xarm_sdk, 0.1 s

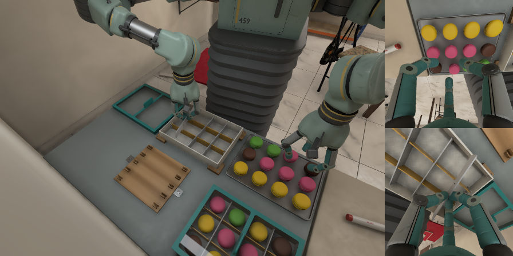R 376 -142 72, 0 0 -100, -3 -100 0, 0, tips 0 -10 146, 6 3 145, -5 4 146. L 436 223 119, 0 0 -100, 25 -97 0, 47, tips 0 32 147, 27 -16 147, -28 -16 147. Base. Camera 801 77 553, -60 -28 -75, -40 92 -2
right.set_servo_cartesian([376.0, -141.5, 72.4, 179.9, -0.1, -1.6])
right.set_gripper_position(0)
right.move_thumb(0.0, -9.6, 145.7)
right.move_index(6.0, 3.5, 145.3)
right.move_middle(-5.3, 3.5, 145.5)
left.set_servo_cartesian([435.5, 222.7, 119.1, 179.9, 0.0, 14.7])
left.set_gripper_position(282)
left.move_thumb(0.0, 31.5, 147.0)
left.move_index(27.3, -15.6, 146.5)
left.move_middle(-27.7, -15.6, 146.7)
base.move(0.0, 0.0, 0.0)

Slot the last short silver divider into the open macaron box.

right.set_servo_cartesian([376.1, -140.9, 67.2, 180.8, 0.6, -2.1])
right.set_gripper_position(3)
right.move_thumb(0.0, 2.1, 139.5)
right.move_index(-7.8, -4.8, 135.6)
right.move_middle(8.5, -5.7, 135.6)
left.set_servo_cartesian([435.5, 222.7, 119.1, 179.8, 0.0, 14.8])
left.set_gripper_position(283)
left.move_thumb(0.0, 32.1, 146.8)
left.move_index(27.8, -15.7, 146.7)
left.move_middle(-28.1, -15.7, 146.8)
